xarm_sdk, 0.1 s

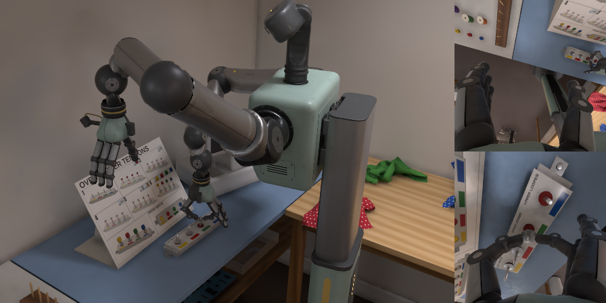R 368 -53 50, 1 0 -100, -95 -31 -1, 18, tips 0 -20 129, 23 82 143, 0 15 130, -23 88 141. L 410 340 428, 0 0 -100, 0 -100 0, 126, tips 0 76 145, 23 -74 147, 0 -74 147, -23 -74 147. Base. Camera -312 1330 1047, 35 -83 -43, -92 -40 2
right.set_servo_cartesian([368.0, -53.5, 50.2, -179.7, -0.1, -72.0])
right.set_gripper_position(120)
right.move_thumb(0.0, -20.5, 129.1)
right.move_index(23.0, 82.4, 142.7)
right.move_middle(0.0, 15.0, 130.2)
right.move_ring(-23.0, 88.0, 140.7)
left.set_servo_cartesian([409.9, 340.4, 427.5, 179.9, 0.1, 0.0])
left.set_gripper_position(850)
left.move_thumb(0.0, 75.7, 144.9)
left.move_index(23.0, -74.0, 146.6)
left.move_middle(0.0, -74.0, 146.6)
left.move_ring(-23.0, -74.0, 146.6)
base.move(0.0, 0.0, 0.0)

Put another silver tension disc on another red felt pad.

right.set_servo_cartesian([367.9, -53.6, 45.6, -179.7, -0.1, -72.0])
right.set_gripper_position(21)
right.move_thumb(0.0, -16.8, 127.3)
right.move_index(23.0, 82.5, 142.7)
right.move_middle(0.0, 9.7, 127.6)
right.move_ring(-23.0, 91.5, 138.6)
left.set_servo_cartesian([409.9, 340.5, 427.5, 180.0, 0.1, 0.0])
base.move(-0.2, 0.0, 0.0)
